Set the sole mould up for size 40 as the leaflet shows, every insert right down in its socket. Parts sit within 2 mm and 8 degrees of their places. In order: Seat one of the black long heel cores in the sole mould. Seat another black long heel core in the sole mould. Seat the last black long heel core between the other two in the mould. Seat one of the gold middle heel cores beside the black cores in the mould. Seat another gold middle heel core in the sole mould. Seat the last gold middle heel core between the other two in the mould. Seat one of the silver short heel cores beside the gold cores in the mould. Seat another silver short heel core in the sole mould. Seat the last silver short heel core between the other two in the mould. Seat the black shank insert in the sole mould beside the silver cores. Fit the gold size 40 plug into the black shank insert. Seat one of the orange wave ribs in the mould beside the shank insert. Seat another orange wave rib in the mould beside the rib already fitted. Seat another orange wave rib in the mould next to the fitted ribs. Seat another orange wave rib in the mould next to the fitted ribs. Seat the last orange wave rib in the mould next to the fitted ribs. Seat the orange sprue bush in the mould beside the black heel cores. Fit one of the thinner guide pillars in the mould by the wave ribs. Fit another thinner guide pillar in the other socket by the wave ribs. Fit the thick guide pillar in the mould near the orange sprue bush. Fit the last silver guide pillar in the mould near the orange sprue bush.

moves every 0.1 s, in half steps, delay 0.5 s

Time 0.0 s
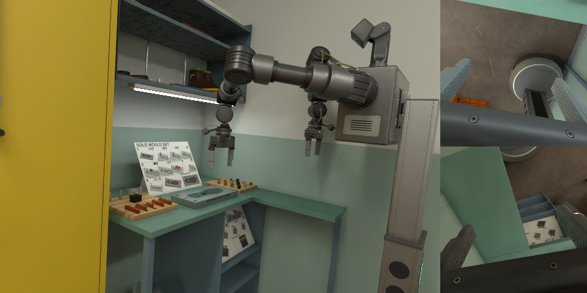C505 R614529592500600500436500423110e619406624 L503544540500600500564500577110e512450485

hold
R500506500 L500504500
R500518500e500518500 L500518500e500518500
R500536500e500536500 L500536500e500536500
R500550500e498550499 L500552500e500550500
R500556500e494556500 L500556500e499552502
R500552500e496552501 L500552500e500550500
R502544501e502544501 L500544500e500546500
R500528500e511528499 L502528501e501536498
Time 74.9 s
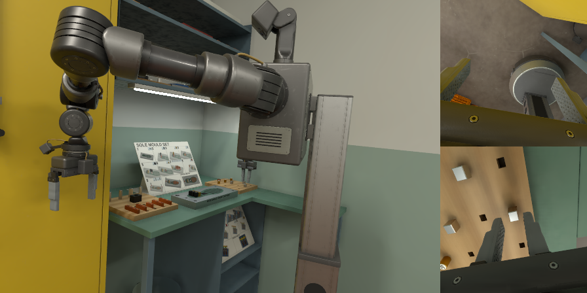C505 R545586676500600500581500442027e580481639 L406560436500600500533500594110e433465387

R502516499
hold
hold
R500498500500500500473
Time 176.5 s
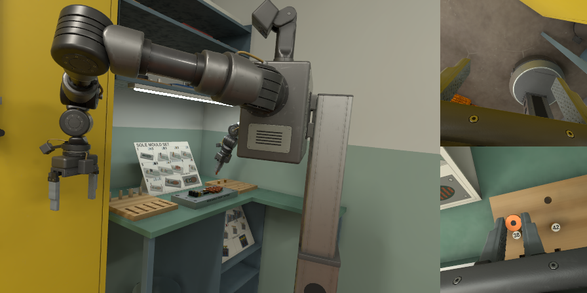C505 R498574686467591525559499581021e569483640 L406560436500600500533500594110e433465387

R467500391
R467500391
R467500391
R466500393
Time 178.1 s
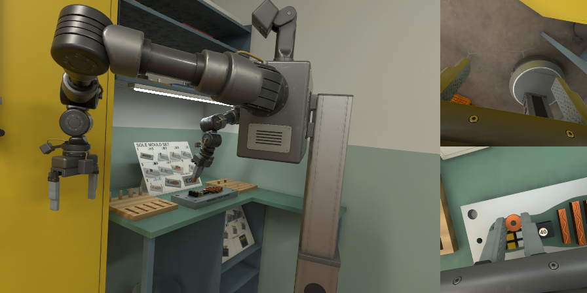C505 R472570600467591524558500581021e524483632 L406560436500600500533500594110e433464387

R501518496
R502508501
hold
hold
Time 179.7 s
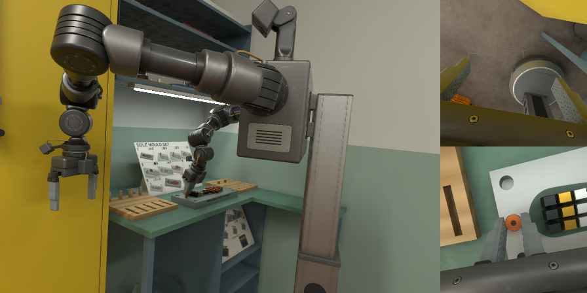C505 R465585580467591524559500581021e500490615 L406560436500600500533500594110e433464387

R500506500
R500504500500500500510
R500502500500500500508
hold
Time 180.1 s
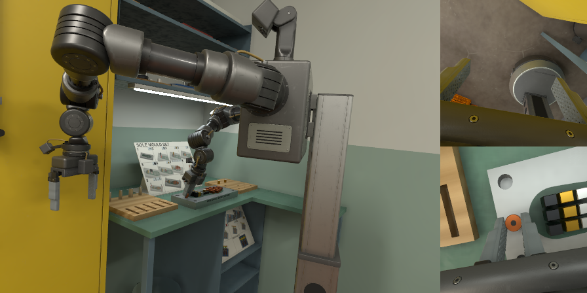C505 R465587580467591524559500581021e500492615 L406560436500600500533500594110e433464388

hold
hold
hold
hold
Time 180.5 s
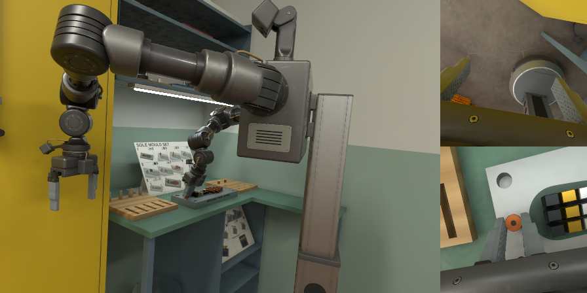C505 R465589580467591524559500581024e501493615 L406560436500600500533500594110e433464387

hold
R500490500
R498480499
R487466501498500499500
R470458504499500498500
R441462510497500495500
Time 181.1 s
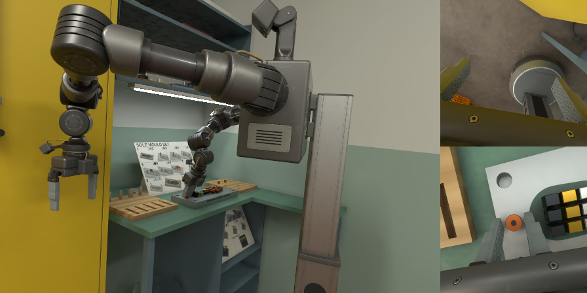C505 R465589580467591524559500581029e501493615 L406560436500600500533500594110e433464387

R414472511495500495500
R398484515495500495500
R396494516496500493500e468488472
R398498517496500493500e461488462
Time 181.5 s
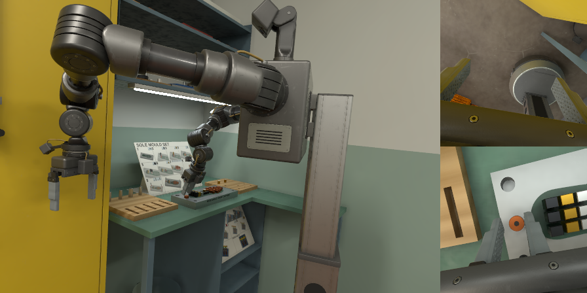C505 R464584580467592523559500581029e500490615 L406560436500600500533500594110e433464388

R398498515495500495500
R398498515495500495500
R400500515495500495500
R398500515495498495500
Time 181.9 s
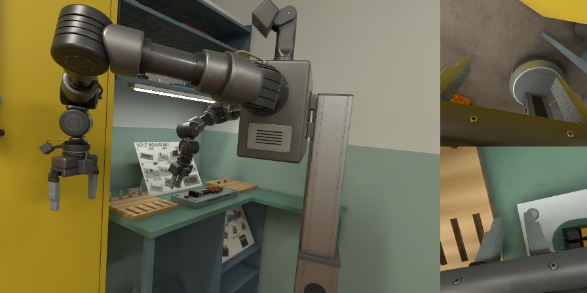C505 R447580583471593521559500581029e497485613 L406560436500600500533500594110e433464388

R403500514495498495500
R424498512497500497500
R452498507
R478500504
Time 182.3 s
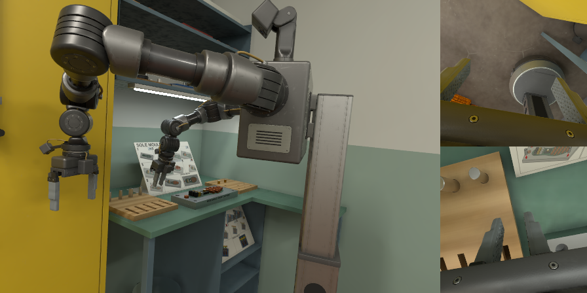C505 R426579586476595518559499581029e489484604 L406560436500600500533500594110e433465387

hold
hold
R501500502500500500500
R500500500
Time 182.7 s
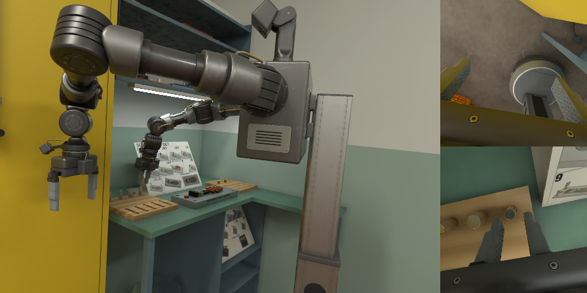C505 R409579588479597515558500581029e479487589 L405560436500600500533500594110e433465387

hold
R500504500
R500514500
R502526501
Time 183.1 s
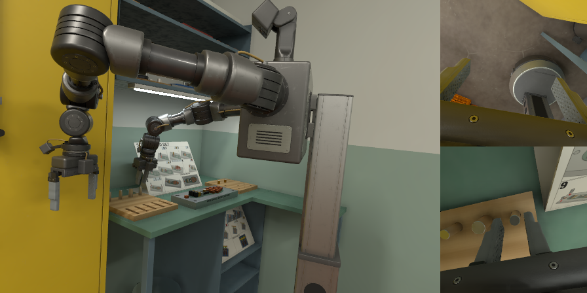C505 R407579589479597515558500581029e478488585 L406560436500600500533500594110e433465387

R500534500
R500534500
R500528500
R500516500
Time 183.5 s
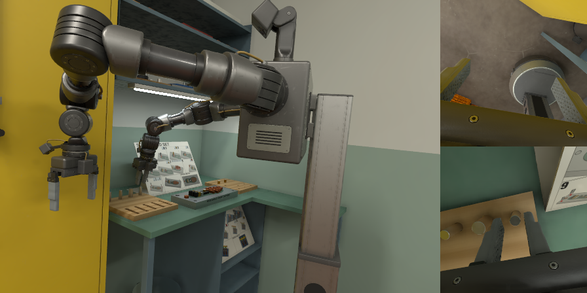C505 R407580588479597515558500581029e478488585 L406560436500600500533500594110e433465387

hold
hold
hold
R500500500500500500471
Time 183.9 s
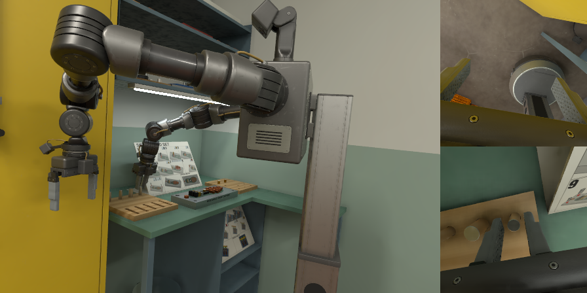C505 R407586588479597515558500581029e477492583 L406560436500600500533500594110e433465387

hold
hold
hold
hold
hold
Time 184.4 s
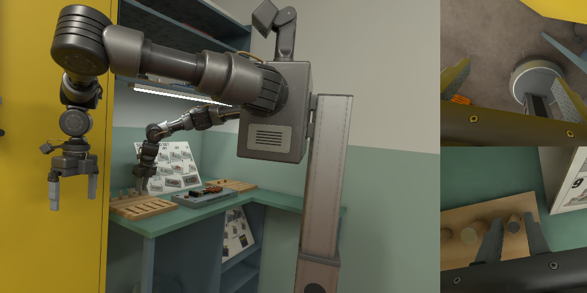C505 R407588588479597515558500581029e477494582 L406560436500600500533500594110e433465387

R500494500
R500486500
R499474502
R502464501
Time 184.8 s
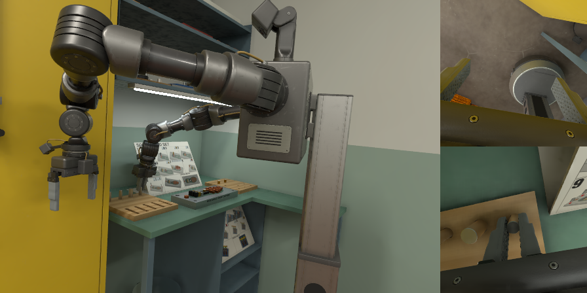C505 R407588588479597515558500581015e477494582 L406560436500600500533500594110e433465387

R507456504
R518452511
R539458525
R563466543
R582480556
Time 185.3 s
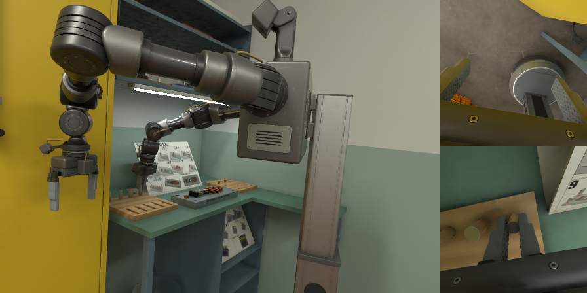C505 R407585589479597515558500581015e477492583 L406560436500600500533500594110e433465387

R588490562e567474594
R588498562
R587500560
R589502559
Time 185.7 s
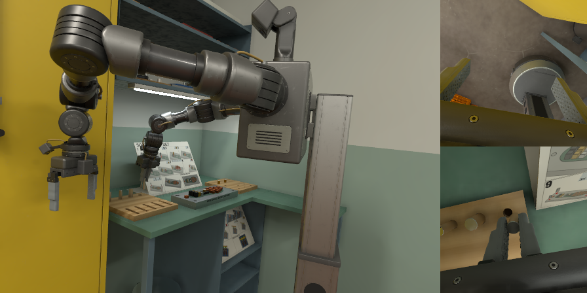C505 R412576592479597515558500581015e480485591 L405560435500600500533500594110e433465387

R587500558
R587498560
R587498560
R587500560
